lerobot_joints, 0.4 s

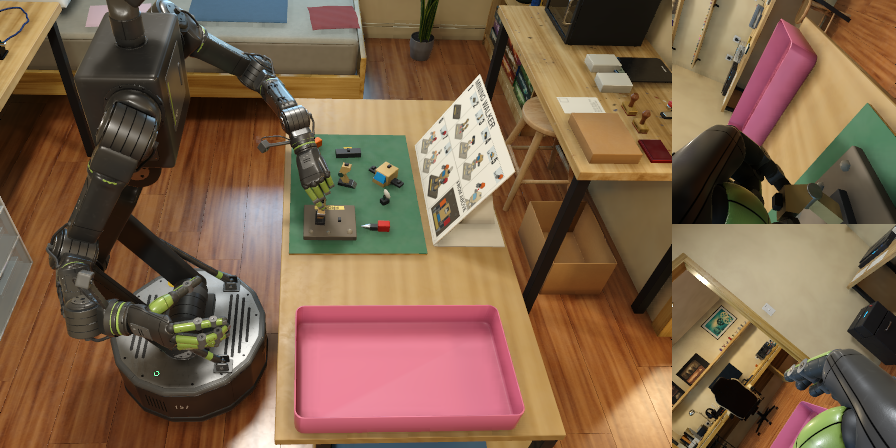R joints -31 11 81 114 115 -57 23, 216 -538 1098, 87 49 4, 49 -87 10, 96, tips 15 -12 123, 21 106 124, 4 106 125, -13 107 122, -28 104 102. L joints 44 26 -69 106 45 -45 -23, 432 -66 890, 41 -18 -90, -3 98 -21, 8, tips 10 -32 122, 15 -65 125, 6 -45 63, -10 -43 56, -22 -42 51. Torso joints 467. Base. Camera 383 -1183 1963, 6 69 -72, 100 -4 4
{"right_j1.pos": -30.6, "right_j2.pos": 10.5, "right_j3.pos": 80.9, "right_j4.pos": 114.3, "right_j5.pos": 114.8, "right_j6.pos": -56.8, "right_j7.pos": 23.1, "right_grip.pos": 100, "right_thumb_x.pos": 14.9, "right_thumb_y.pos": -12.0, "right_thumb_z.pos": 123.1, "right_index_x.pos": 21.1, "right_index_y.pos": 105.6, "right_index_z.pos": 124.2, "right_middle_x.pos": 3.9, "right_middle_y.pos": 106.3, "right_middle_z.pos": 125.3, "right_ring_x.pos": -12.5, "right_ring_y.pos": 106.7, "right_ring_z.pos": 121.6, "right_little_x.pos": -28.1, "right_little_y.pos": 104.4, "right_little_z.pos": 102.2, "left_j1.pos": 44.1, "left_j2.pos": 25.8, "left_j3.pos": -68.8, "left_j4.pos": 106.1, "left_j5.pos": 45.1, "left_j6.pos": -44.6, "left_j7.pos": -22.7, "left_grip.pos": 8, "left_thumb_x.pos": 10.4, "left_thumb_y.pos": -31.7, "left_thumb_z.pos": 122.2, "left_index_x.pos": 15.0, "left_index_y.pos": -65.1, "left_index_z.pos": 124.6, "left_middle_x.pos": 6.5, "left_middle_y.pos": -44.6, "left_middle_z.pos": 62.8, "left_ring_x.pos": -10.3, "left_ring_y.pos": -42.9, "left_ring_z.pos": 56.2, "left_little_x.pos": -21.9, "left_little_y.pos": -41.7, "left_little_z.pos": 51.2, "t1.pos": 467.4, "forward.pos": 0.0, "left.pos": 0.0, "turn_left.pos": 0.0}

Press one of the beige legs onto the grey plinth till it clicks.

{"right_j1.pos": -30.6, "right_j2.pos": 10.7, "right_j3.pos": 80.8, "right_j4.pos": 114.4, "right_j5.pos": 114.7, "right_j6.pos": -56.6, "right_j7.pos": 23.3, "right_grip.pos": 100, "right_thumb_x.pos": 14.9, "right_thumb_y.pos": -12.0, "right_thumb_z.pos": 123.1, "right_index_x.pos": 21.1, "right_index_y.pos": 105.6, "right_index_z.pos": 124.2, "right_middle_x.pos": 3.9, "right_middle_y.pos": 106.3, "right_middle_z.pos": 125.3, "right_ring_x.pos": -12.6, "right_ring_y.pos": 106.7, "right_ring_z.pos": 121.6, "right_little_x.pos": -28.2, "right_little_y.pos": 104.3, "right_little_z.pos": 102.2, "left_j1.pos": 40.6, "left_j2.pos": 27.0, "left_j3.pos": -69.2, "left_j4.pos": 106.2, "left_j5.pos": 41.0, "left_j6.pos": -40.1, "left_j7.pos": -23.7, "left_grip.pos": 0, "left_thumb_x.pos": 19.3, "left_thumb_y.pos": -63.9, "left_thumb_z.pos": 108.2, "left_index_x.pos": 21.6, "left_index_y.pos": -30.7, "left_index_z.pos": 108.4, "left_middle_x.pos": 6.5, "left_middle_y.pos": -44.6, "left_middle_z.pos": 62.8, "left_ring_x.pos": -10.4, "left_ring_y.pos": -43.2, "left_ring_z.pos": 56.1, "left_little_x.pos": -21.2, "left_little_y.pos": -41.0, "left_little_z.pos": 51.8, "t1.pos": 466.9, "forward.pos": 0.1, "left.pos": -0.1, "turn_left.pos": 0.0}
